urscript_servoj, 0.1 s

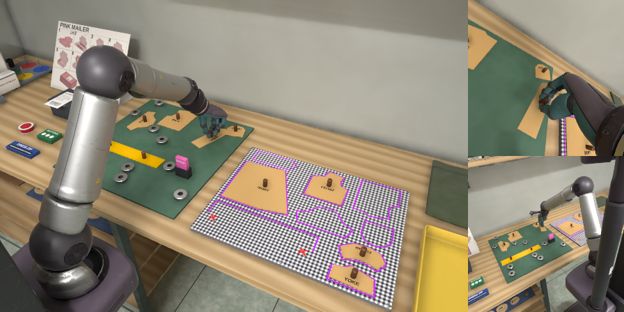R joints 12 32 18 91 -41 27 46, 652 -5 84, -1 1 -100, 97 -24 -1, 5, tips 15 36 124, 24 56 125, 7 55 125, -10 43 56, -22 41 51. Torso joints 563. Base. Camera -182 -523 746, 70 36 -61, 45 -89 -1
servoj([0.2130, 0.5625, 0.3107, 1.5858, -0.7137, 0.4770, 0.8009])
rq_move(242)
set_thumb([0.015, 0.036, 0.124])
set_index([0.024, 0.056, 0.125])
set_middle([0.007, 0.055, 0.125])
set_ring([-0.010, 0.043, 0.056])
set_little([-0.022, 0.041, 0.051])
set_torso([0.563])
set_base([0.000, 0.000, 0.0000])

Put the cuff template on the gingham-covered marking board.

servoj([0.1035, 0.6118, 0.1030, 1.4780, -0.7381, 0.6317, 1.1172])
rq_move(255)
set_thumb([0.016, 0.049, 0.120])
set_index([0.022, 0.048, 0.122])
set_middle([0.006, 0.049, 0.122])
set_ring([-0.010, 0.043, 0.055])
set_little([-0.021, 0.041, 0.051])
